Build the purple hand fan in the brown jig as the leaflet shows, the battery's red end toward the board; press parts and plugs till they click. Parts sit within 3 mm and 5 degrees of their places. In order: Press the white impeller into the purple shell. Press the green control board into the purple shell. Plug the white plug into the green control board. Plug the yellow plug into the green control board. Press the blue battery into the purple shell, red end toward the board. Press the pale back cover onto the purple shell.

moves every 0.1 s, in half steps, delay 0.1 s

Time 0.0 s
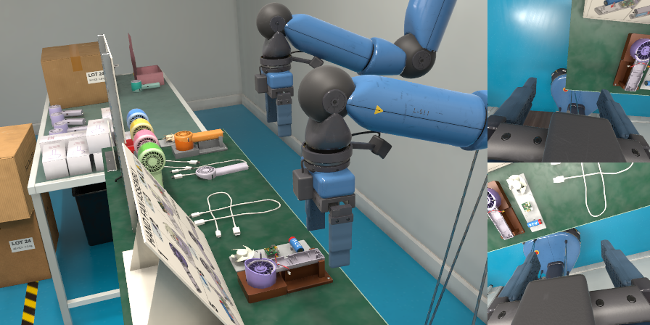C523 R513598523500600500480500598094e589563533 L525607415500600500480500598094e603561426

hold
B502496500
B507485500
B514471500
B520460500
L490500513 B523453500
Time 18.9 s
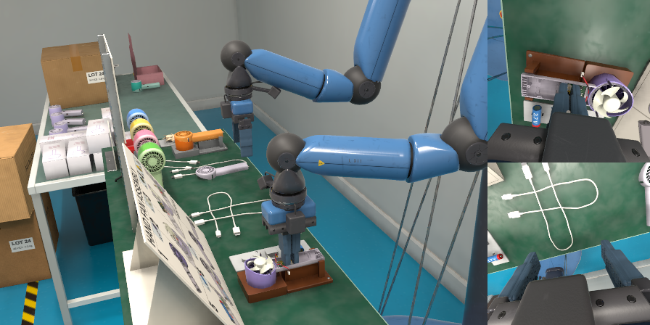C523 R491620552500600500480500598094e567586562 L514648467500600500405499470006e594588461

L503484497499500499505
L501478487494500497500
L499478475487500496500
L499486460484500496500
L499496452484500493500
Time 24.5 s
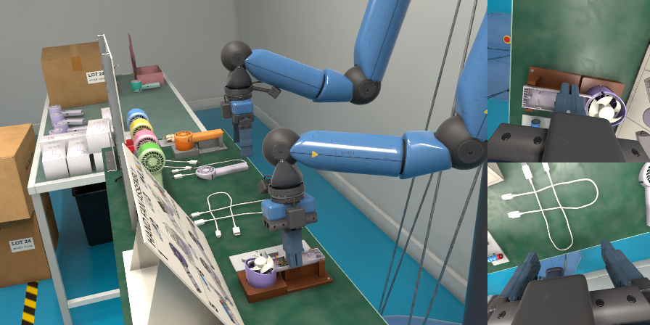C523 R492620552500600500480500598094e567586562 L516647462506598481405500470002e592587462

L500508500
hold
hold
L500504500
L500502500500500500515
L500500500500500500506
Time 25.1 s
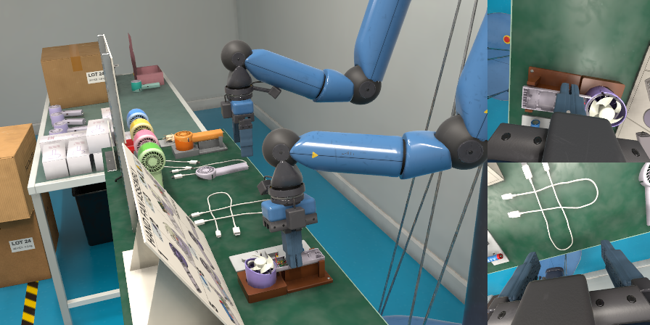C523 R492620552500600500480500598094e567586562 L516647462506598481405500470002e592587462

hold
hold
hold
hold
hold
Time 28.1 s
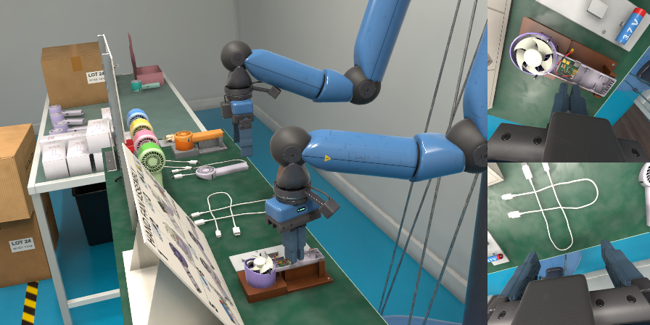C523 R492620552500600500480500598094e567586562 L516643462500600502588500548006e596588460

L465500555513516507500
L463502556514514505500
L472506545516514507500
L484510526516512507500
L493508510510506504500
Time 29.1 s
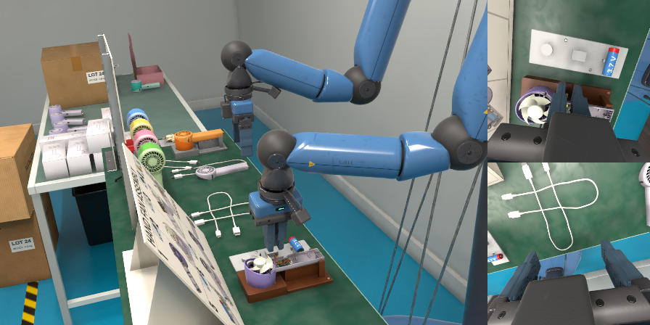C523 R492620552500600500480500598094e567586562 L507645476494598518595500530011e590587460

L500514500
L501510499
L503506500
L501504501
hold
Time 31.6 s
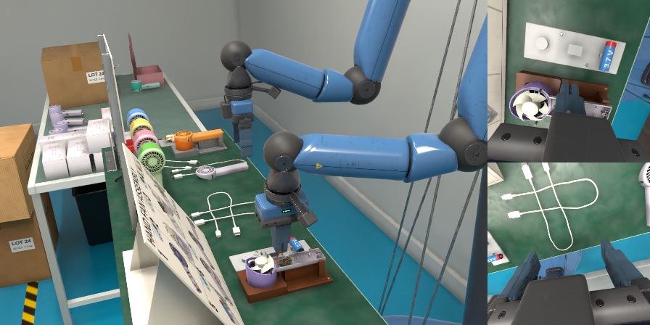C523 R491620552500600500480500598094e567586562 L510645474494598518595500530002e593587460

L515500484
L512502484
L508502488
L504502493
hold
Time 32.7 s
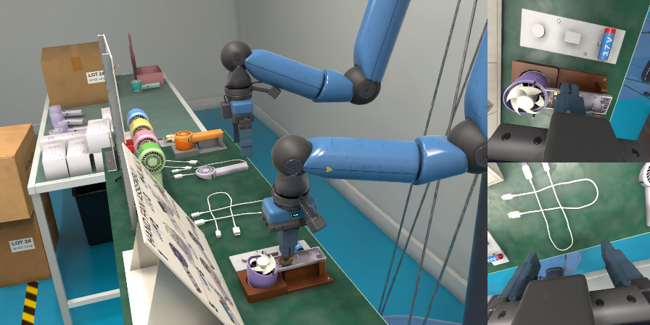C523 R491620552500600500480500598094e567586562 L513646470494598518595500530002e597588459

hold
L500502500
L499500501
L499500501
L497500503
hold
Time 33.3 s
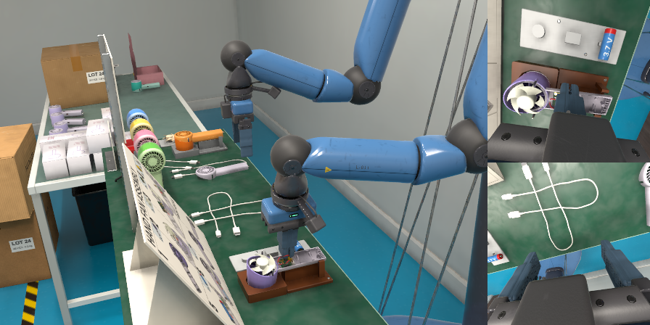C523 R492620552500600500480500598094e567586562 L513646471494598518595500530002e596588459

hold
R504500496499498501460
R516506474498492511460
R533512451496486521460
R546516434492482526500 L501498499
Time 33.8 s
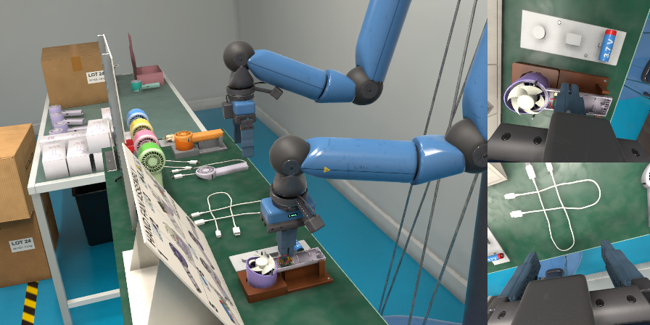C523 R493621549497600499478500597094e570587562 L512646471494598518595500530002e596588459

R550518424491480527500
R550518421489480526460
R550520421488482524460
R549520422488482524460
R549520422487480526460
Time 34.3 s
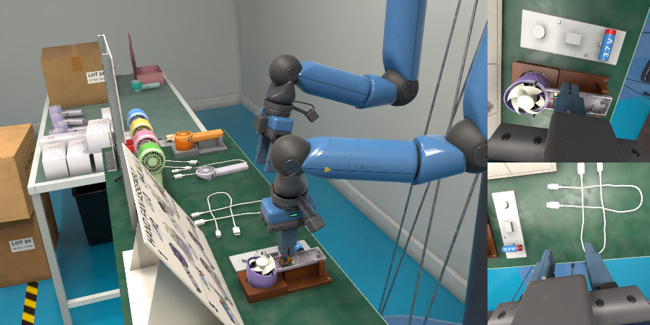C523 R506626529474596489461500592040e593589566 L512646471494598518595500530002e596588459

R551520422485480524500
R551520422484482523500
R550520421484482523500
R550520421484480523500
R550520421482480522500
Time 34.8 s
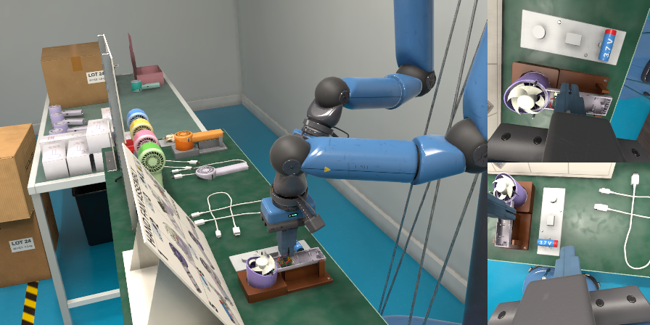C523 R520631507456585472445499584000e605588577 L512646471494598518595500530002e596588459

R549522422482480522500
R544522418481480520500
R534524417481480518500
R502524422482484516500
R474526429485486513500
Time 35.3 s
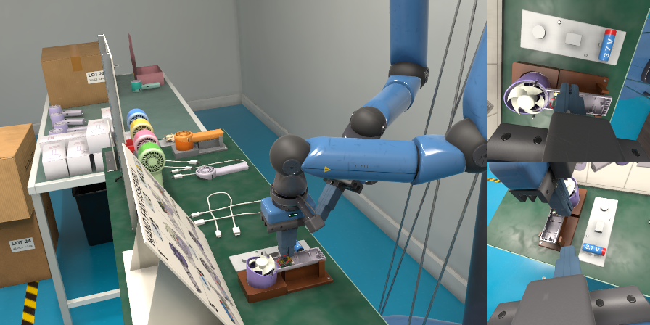C523 R532637485447569450431500572000e602587584 L512646471494598518595500530002e596588459

R464522444490492507500
R468514464497498503500
R481506482
R494502495
hold
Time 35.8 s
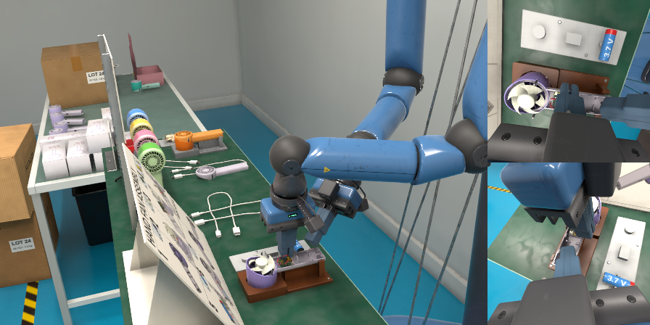C523 R525642472446561442426500568000e597589574 L512646471494598518595500530002e596588459

hold
hold
hold
R494506497
R493510496
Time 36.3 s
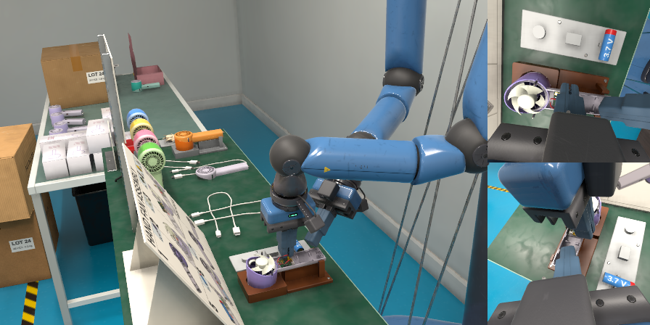C523 R525642472446562442426500568000e596589574 L512646471494598518595500530002e596588459

R494510497
R496508499
R497506500
R497506500
R499506501
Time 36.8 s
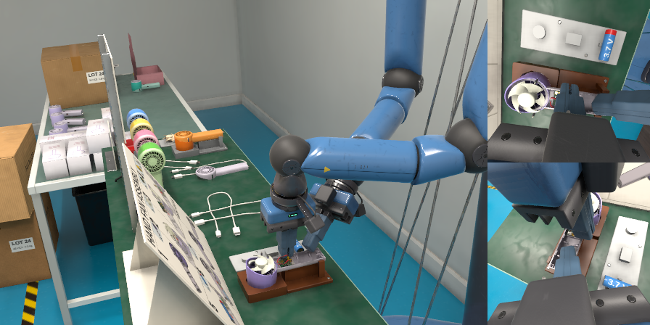C523 R523645472446561442426500568000e596589572 L512646471494598518595500530002e596588459

R499504501
hold
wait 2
L503500500
L506500500
L507500498
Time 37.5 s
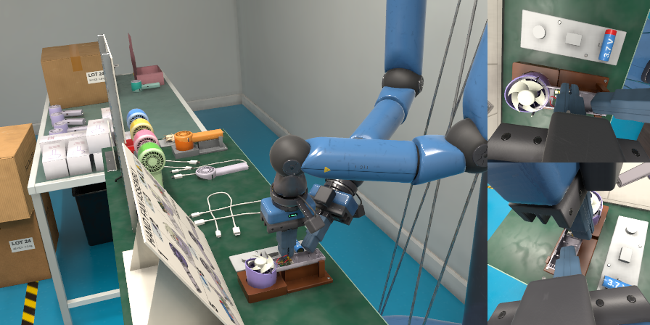C523 R523645472446561442426500568000e596589572 L512646471494598518595500530002e596588459

hold
L503498500
hold
L503500500
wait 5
L503500500
L503502500
L501504501
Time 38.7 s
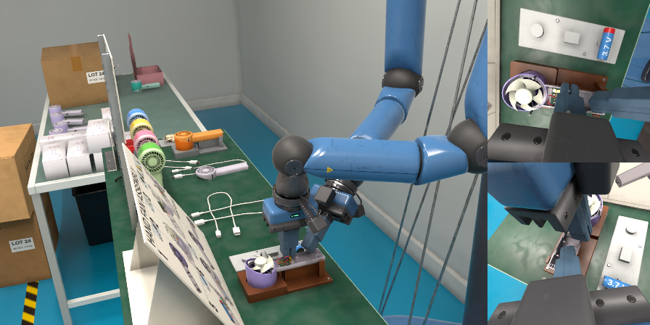C523 R523645472446561442426500568000e596589572 L513646471494598518595500530002e597588459

L501506501
hold
L503506500
L503510500
hold
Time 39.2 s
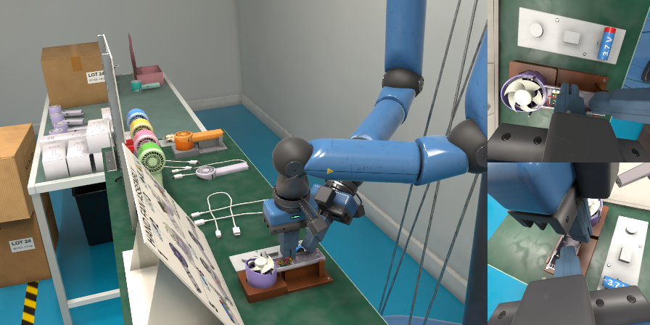C523 R523645472446561442426500568000e596589572 L513647471494598518595500530002e597588459

hold
hold
L501504501
L501502501501500499514
L501500501501500499506
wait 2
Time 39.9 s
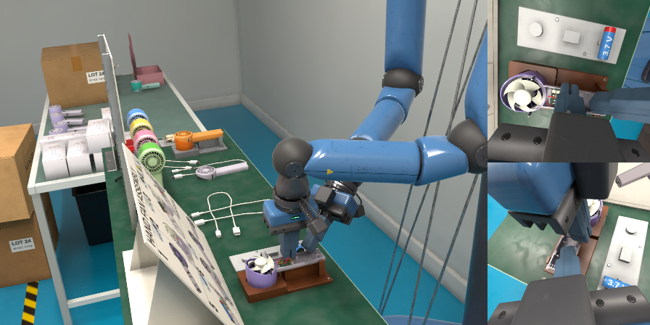C523 R523645472446561442426500568000e596589572 L514647471494598518595500530009e597588459

hold
hold
hold
hold
R503496503
R507488507
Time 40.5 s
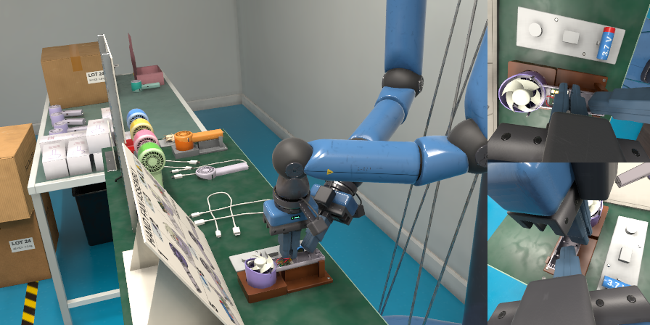C523 R523645472446561442427500568000e596589572 L514647471495598519595500530006e597588459

R523480522
R538476539501500499500 L500500500
R531476560505504494500
R512478575510508490500
R485486580515514484500
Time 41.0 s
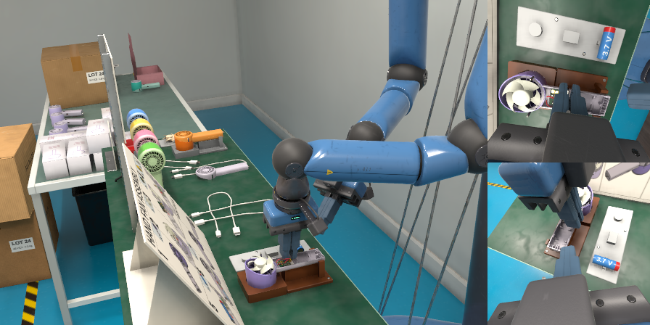C523 R530640483447565445428500569000e601588581 L514647471495598519595500530006e597588459

R465494577519518480500 L500498500
R460496575522518477500 L499492501
R460496575522518477540 L499482507
R460496578521518475540 L502468518494500500500
R460494578519518474540 L508460532490500499522
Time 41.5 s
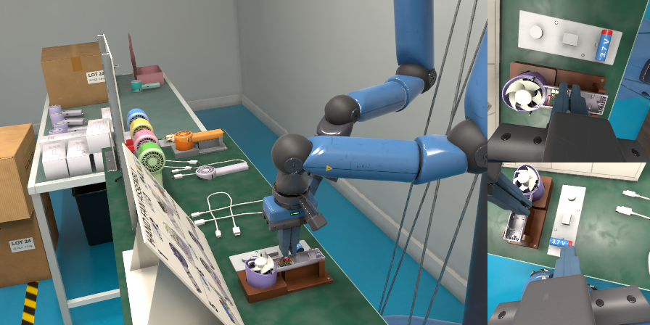C523 R521638504456583466440500580000e606587579 L513644472495598518595500530006e597588459

R458494579519520474540 L517476558489500495500
R458496579519520474540 L524500580489498495500
R458496576518518473527 L521518583487500496500
R458494576515518473500 L519528570487500496500
R460494578515520473500 L510536542490500496500
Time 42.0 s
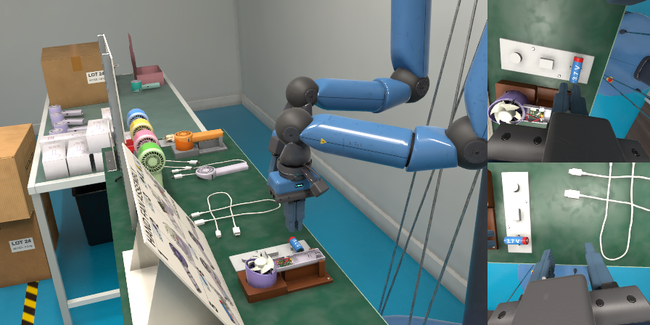C523 R511636526475596486454501589048e599589569 L518643490498600506595500530006e597588463

R461496576516520471500 L503538514490500496500
R466496562513518471500 L501522501
R473496546512516473500 L501506499
R484498526508510483500
R495498509
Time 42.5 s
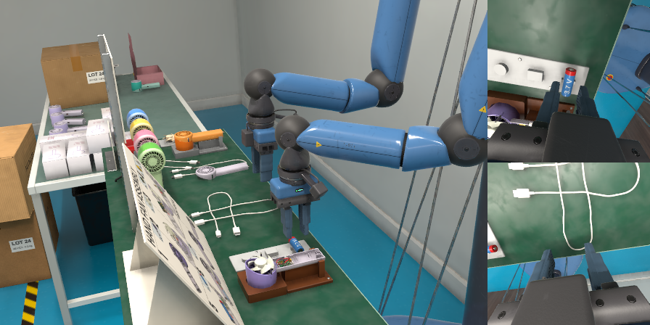C523 R502635542499600499469500595047e581589562 L519649493500600500595500531028e595587466

R501498501501502499500
hold
hold
hold
hold
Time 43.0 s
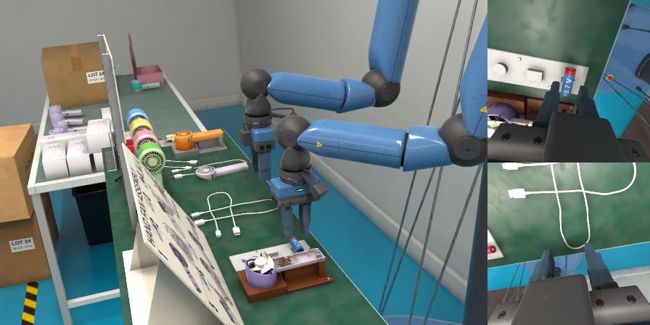C523 R502635543500600500471500596047e579588562 L520649493500600500595500531028e595587466

R499500501 L499500501
hold
hold
hold
L500512500
L500524500
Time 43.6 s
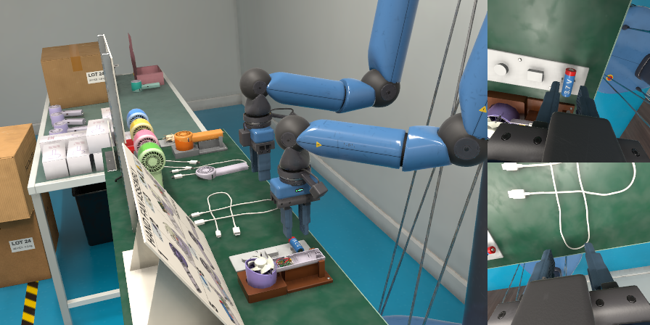C523 R502635543500600500471500596047e579588562 L519649493500600500595500531028e595587466

L500528500
L500524500
L500516500
L500510500
hold
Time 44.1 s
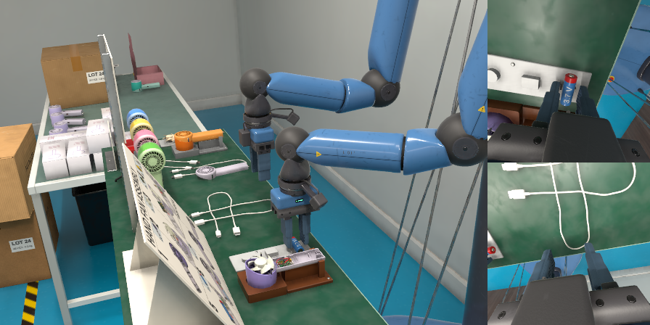C523 R502635543500600500471500596047e579588562 L519655493500600500595500531028e594587466

hold
L500500500500500500485
hold
hold
hold
hold
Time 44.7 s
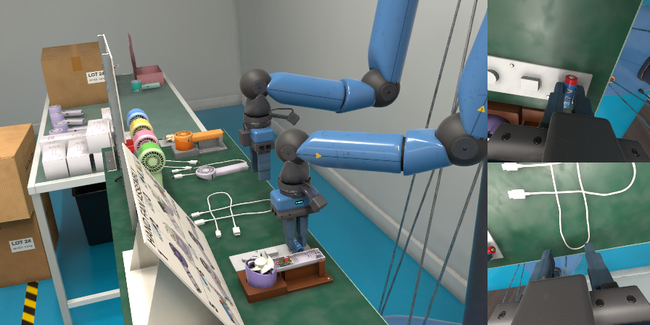C523 R502635543500600500471500596047e579588562 L519656493500600500595500530017e594587466

hold
L500498500500500500495
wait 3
L501482499500496500500
L501468499500488500500
L500466500500478500500
L500470500500468500500
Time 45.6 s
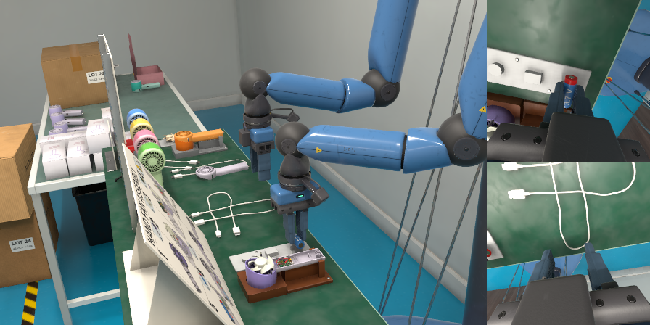C523 R502635543500600500471500596047e579588562 L519651493500600500593500537017e594587466

L500468500500464500500
L501468499499462499500
L501468496499462499500
L500470489500464500500
L502478477500464500500
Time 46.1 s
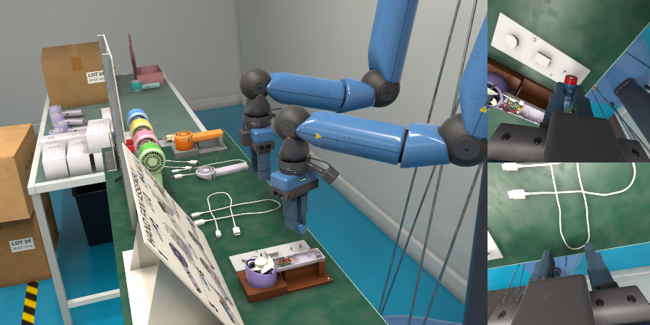C523 R502635543500600500471500596047e579588562 L519643492500600500575500567017e595587466

L503488470500464500500
L503494467500464500500
L503498467500462500500
L503500467500462500500
L503502467500464500500
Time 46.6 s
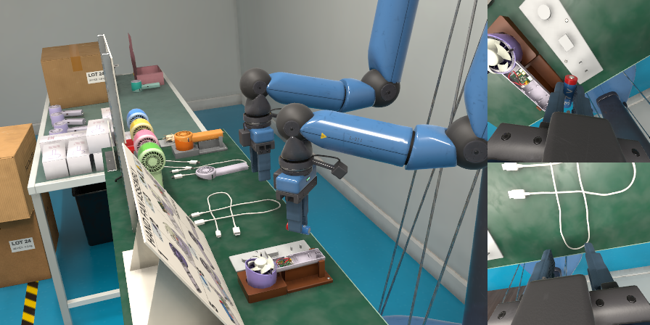C523 R502635543500600500471500596047e579588562 L520640484500600500546500589017e597588464

L503502467500464500500
L503500467500464500500
L502500469500464500500
L502502472500464500500
L503502473499464499500
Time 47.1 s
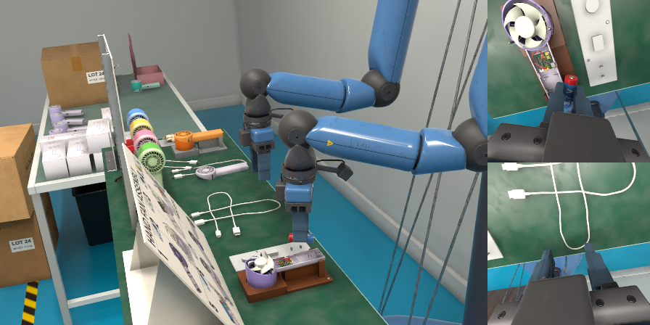C523 R502635543500600500471500596047e579588562 L521641475500600500513500599017e599588462

L504502476499464499500
L502504480499462501500
L501506484499464501500
L501510490500470500500
L500514494500476500500
